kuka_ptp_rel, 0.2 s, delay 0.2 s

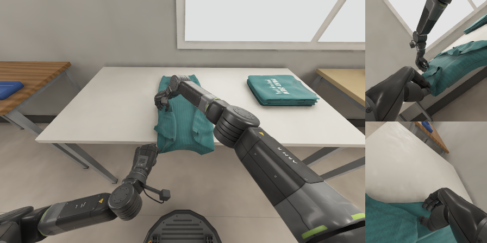R joints 83 -10 -72 26 84 -52 -35, 662 110 818, 7 0 -100, 47 88 3, 20, tips 15 29 124, 21 64 125, 4 65 125, -13 65 122, -27 67 109. L joints 26 47 -71 139 -38 -75 77, 394 113 813, 61 -9 -79, -78 10 -62, 0, tips 15 -46 124, 24 -54 127, 5 -47 124, -13 -47 122, -27 -49 109. Torso joints 224. Base. Head 0 42. Camera 129 2 1308, 67 0 -75, 0 -100 0

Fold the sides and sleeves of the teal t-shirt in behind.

R: PTP_REL {A1 -0.04, A2 -0.08, A3 0.03, A4 -0.18, A5 0.04, A6 0.03, A7 -0.13}
R: GRIP(21.2)
L: PTP_REL {A1 4.02, A2 -1.55, A3 2.66, A4 0.30, A5 12.08, A6 -4.92, A7 -2.73}
